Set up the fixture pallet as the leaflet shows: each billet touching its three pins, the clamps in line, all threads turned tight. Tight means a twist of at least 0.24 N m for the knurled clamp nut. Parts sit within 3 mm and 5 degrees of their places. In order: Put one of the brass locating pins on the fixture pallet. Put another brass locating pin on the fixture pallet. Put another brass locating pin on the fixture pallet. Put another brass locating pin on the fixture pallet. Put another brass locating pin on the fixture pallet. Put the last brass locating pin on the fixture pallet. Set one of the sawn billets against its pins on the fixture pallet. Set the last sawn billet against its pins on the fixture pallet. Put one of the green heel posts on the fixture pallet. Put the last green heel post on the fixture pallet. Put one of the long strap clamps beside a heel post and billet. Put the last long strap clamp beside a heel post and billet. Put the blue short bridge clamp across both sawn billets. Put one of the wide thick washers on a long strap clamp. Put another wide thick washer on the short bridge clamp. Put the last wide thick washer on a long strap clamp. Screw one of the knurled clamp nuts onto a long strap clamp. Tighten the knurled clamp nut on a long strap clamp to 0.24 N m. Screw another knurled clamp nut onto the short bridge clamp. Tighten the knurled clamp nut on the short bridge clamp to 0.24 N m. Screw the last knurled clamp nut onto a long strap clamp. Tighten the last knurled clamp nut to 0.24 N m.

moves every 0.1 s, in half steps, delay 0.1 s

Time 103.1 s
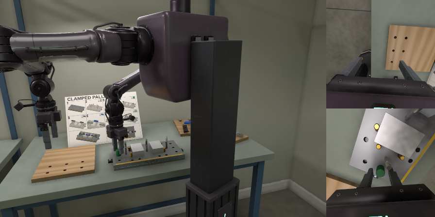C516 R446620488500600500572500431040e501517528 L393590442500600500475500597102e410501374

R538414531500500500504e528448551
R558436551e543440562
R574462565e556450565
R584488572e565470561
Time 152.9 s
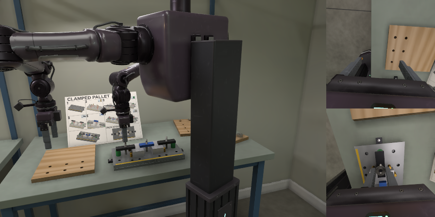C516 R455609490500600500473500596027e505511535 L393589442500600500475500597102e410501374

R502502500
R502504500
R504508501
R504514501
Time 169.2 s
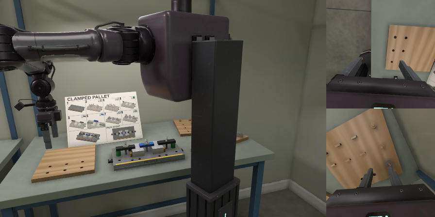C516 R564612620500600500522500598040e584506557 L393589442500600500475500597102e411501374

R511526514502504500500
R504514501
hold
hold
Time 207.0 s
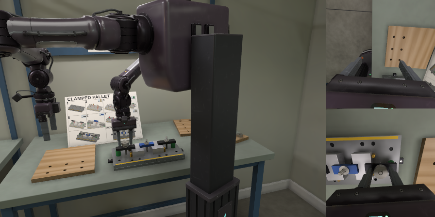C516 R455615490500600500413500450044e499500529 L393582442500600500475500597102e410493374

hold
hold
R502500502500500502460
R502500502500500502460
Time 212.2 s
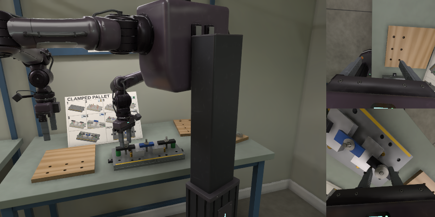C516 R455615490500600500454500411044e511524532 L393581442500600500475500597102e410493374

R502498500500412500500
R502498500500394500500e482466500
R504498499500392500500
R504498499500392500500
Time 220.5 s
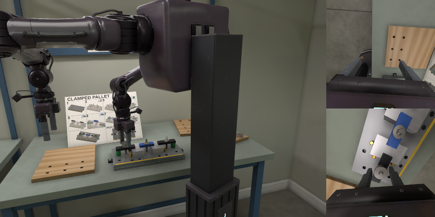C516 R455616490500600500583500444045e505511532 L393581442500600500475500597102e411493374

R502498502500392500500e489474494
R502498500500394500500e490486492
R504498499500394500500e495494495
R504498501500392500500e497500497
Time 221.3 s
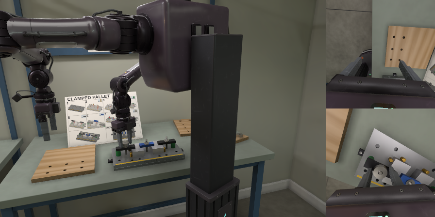C516 R455616490500600500550499587045e503507531 L393581442500600500475500597102e410493374

R502498500500392500500e500502498
R502498500498392500500e497502497
R504498501498392500500e498500498
R504498501500392500500e502502502
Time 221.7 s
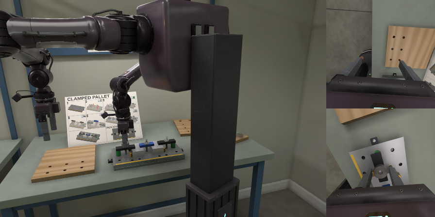C516 R455615490500600500470500595045e503507531 L393581442500600500475500597102e410493374

R502498500500400500500e500504498
R502500500500438500500
hold
hold
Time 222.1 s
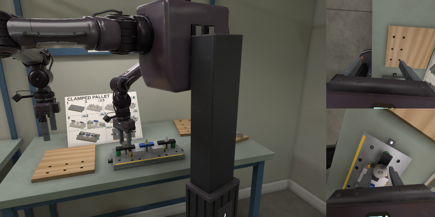C516 R455616490500600500422500563045e503507531 L393581442500600500475500597102e411493374

R504498499500500500460
R504498499500500500460
R502498500500500502460
hold
hold
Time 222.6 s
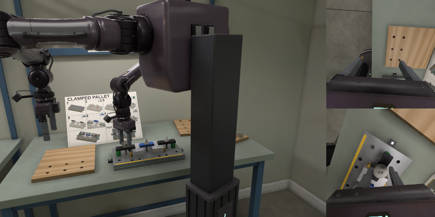C516 R455616490500600500422500563045e503507531 L393581442500600500475500597102e411493374

hold
hold
R504498499500500500460
R504498499500500500490
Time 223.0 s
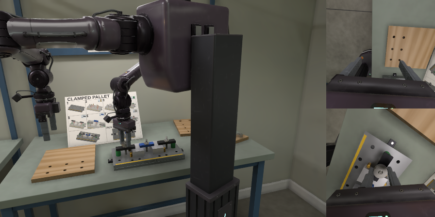C516 R455616490500600500422500563035e503507531 L393581442500600500475500597102e411493374

R504498499500500500490
R504498499500500500490
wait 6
R504498499500546500500
R504498499500594500500
R502498500500608500500
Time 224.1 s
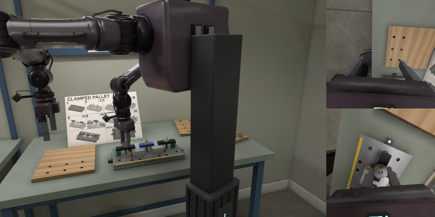C516 R455616490500600500448500585035e504510532 L393581442500600500475500597102e411493374

R502498500500608500500
R502498502500610500500
R502498502500610500500
R502498502500608502500
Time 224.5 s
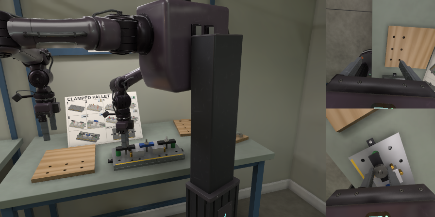C516 R455616490500600500528500596035e508519533 L393581442500600500475500597102e411493374

R502498502500608502500e510520498
R502498502500608500500e503510497
R503498503500610500500e500502498
R503498503500610502500e496494499
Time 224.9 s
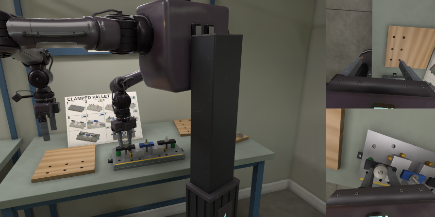C516 R455616490500600500590500544035e510522532 L393581442500600500475500597102e410493374

R503498503500608502500e498498498
R505498503500608500500e498498498
R505498503500610500500e497502497
R504500501500610500500e495502495
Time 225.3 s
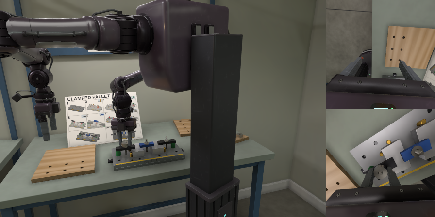C516 R455616490500600500593500464034e510522533 L393581442500600500475500597102e410493374

R504500501502610500500e497500497
R504500499500612500500e497500497
R502500498500606502490e495496497
R502498500500566500490
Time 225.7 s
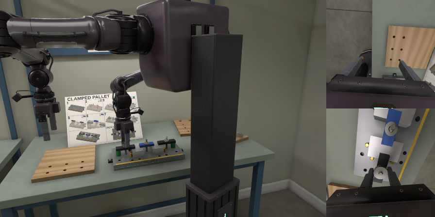C516 R455616490500600500539500408034e510521533 L393581442500600500475500597102e410493374

R502498500500524500490
R500498502500506500490
R502498502500504500490
hold
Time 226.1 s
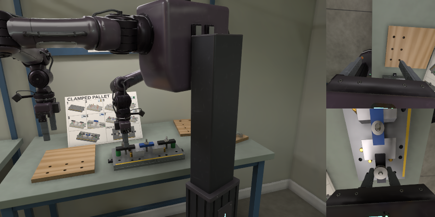C516 R455616490500600500530500405034e510522533 L393581442500600500475500597102e410493374

hold
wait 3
R502498500500538500500
R502498500500566500500e497500497
R502498502500550500490
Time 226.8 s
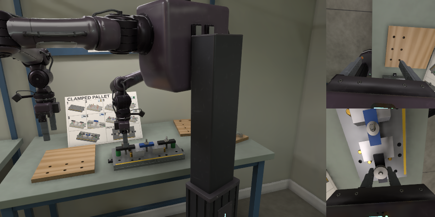C516 R455616490500600500507500400036e510522533 L393581442500600500475500597102e410493374

R502498502500520500490
R502500502500504500490
hold
hold
hold
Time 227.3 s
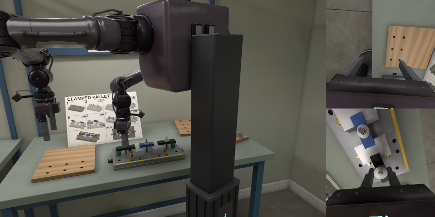C516 R455616490500600500498500400035e510522533 L393581442500600500475500597102e410493374

hold
hold
hold
R502500502500500502511
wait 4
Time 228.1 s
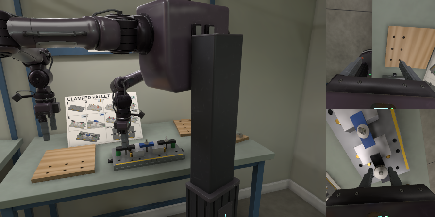C516 R455616490500600500498500400046e510522533 L393581442500600500475500597102e410493374

hold
R504486499e490482500
R504466499500498500500e485462505
R513454501500488500500e487448513
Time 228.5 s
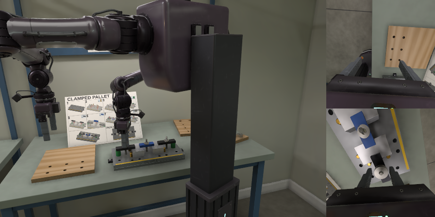C516 R455614490500600500498500400046e509518534 L393581442500600500475500597102e410493374

R530454506500476500500e497442523
R552464513500468500506e516454533
R573484516500464500500e533474540
R586498520500464500500
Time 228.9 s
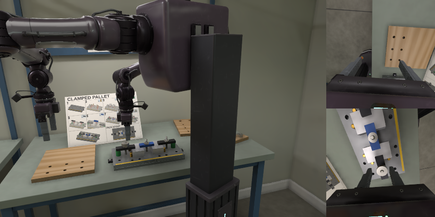C516 R463605492500600500518500402046e513508542 L393581442500600500475500597102e410493374

R589500521500464500500
R589500521500464498500
R588502519500464498500
R588502519500466500500
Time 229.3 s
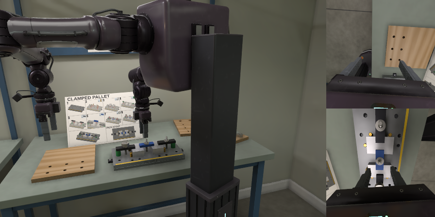C516 R482606497500600500544500410052e525506551 L393581442500600500475500597102e410493374

R589502521500466500500e554480529
R591502521500464500500
R589502521500464500500
R591502521500464500500
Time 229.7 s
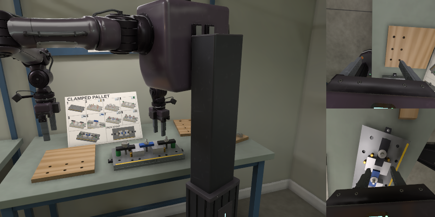C516 R501606501500600500567500425052e539502557 L393581442500600500475500597102e411493374

R589502521500466500500
R588500519500466500500e599504513
R588500519500464500500e628520506
R590502519500464500500e649526489
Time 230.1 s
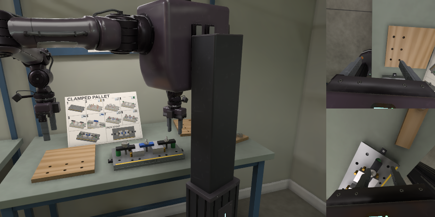C516 R520607506500600500584500446052e562503561 L393581442500600500475500597102e411493374

R591504521500464500500e657518471
R591504521500464500500e662504454
R589502521502464500500e656492437
R589500521502464500500e645472423
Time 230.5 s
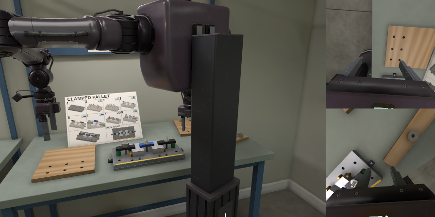C516 R540607510500600499596500470052e597504551 L393581442500600500475500597102e411493374

R589502521500464500500e627458408
R586504520500464500500
R586506520500464500500
R576516518500464500500
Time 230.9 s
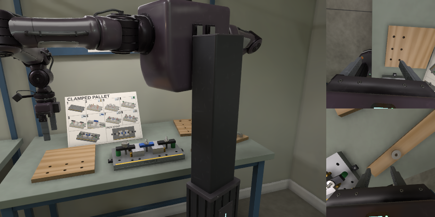C516 R559608515500600500600500497052e622494530 L393581442500600500475500597102e410493374

R558530514500462500500
R539540510500466500500
R520542506500474502500
R506532501500484502500
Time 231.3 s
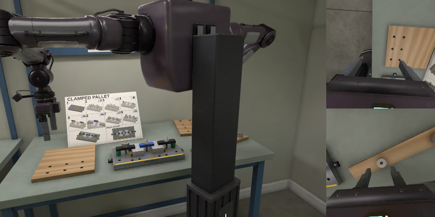C516 R570615518500600500597500523052e624492527 L393581442500600500475500597102e410493374

R503514497
hold
R503498497502500500500
hold
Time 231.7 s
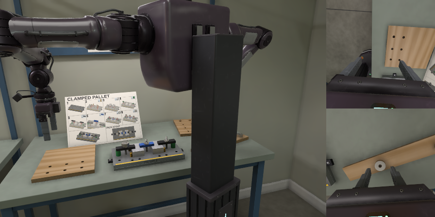C516 R570618518500600500596500527052e623493528 L393581442500600500475500597102e410493374

hold
R500504500500486500500
R500508500500472500500
R502512498500466500500
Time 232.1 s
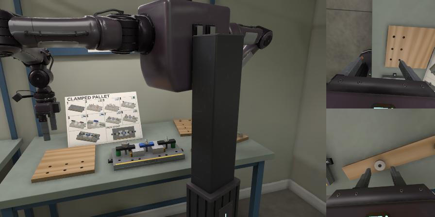C516 R570619518500600500594500534052e623493529 L393581442500600500475500597102e410493374

R502516498500466500500
R502526498500470500500
R502534498500476500500
R500538498
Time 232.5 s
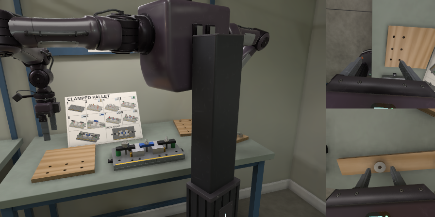C516 R570623518500600500583500556052e619497534 L393581442500600500475500597102e410493374

R500534498500496500500
R500520498
hold
hold
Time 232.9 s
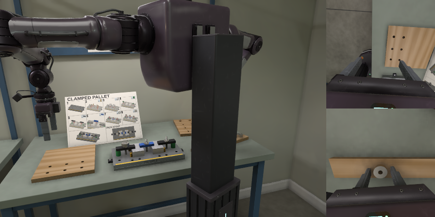C516 R570630518500600500581500559052e616500537 L393581443500600500475500597102e410493374

R502498500500500502460
R502500500500500502460
R502500500500500500460
hold
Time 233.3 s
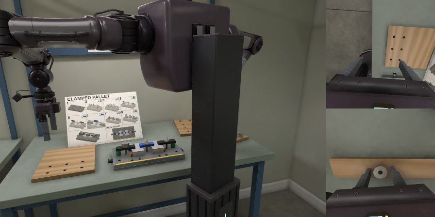C516 R570629518500600500581500559052e616500537 L393581442500600500475500597102e410493374

R500498500500500500460
R502500498500500500464
hold
hold
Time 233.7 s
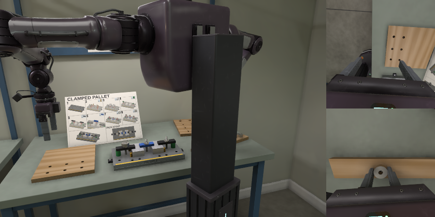C516 R570629518500600500581500559035e616500537 L393581442500600500475500597102e410493374

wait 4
R502500498
hold
hold
R497478497500494500500
R489458494500484500500
R463454490500474500500
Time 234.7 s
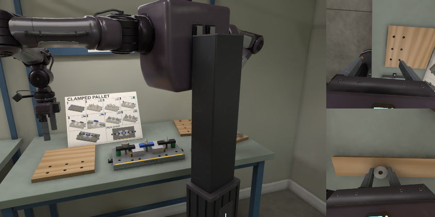C516 R568625517500600500577500563035e618498535 L393581443500600500475500597102e410493374

R435458484500468500500
R416466482500464500500
R407472480500464500500
R405474478500464500500
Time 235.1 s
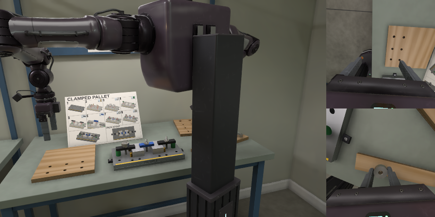C516 R551617513500600500558500581035e609504543 L393581442500600500475500597102e410493374

R405474476500464500500
R406474476500464500500
R408474475500464500500
R406476476500464500500
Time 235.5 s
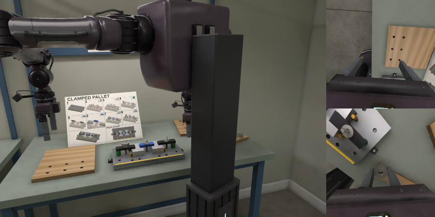C516 R530612508500600500533500594035e583514555 L393581442500600500475500597102e410493374

R407476478500464500500e365516520
R407474478500464500500e362492514
R407474478500464500500e360470507
R407474478500464500500e366456495
